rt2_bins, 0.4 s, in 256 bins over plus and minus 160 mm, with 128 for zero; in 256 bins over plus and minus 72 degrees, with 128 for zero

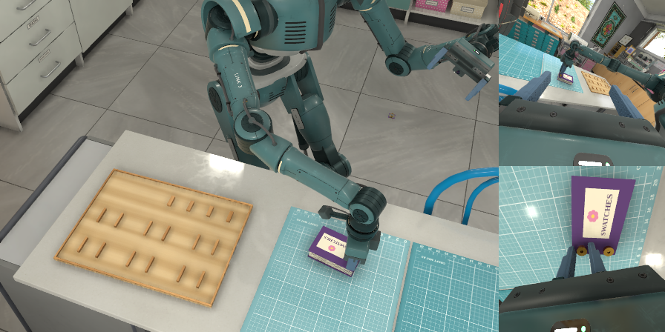R 614 -259 47, -1 0 -100, -64 77 1, 24. L 464 168 287, 23 -97 -7, -92 -24 32, 110. Base. Camera 1038 -866 1136, -55 40 -74, 58 81 0

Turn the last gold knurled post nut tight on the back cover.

0 128 128 128 129 127 211 199 128 128 128 128 128 128 0 128 128 128
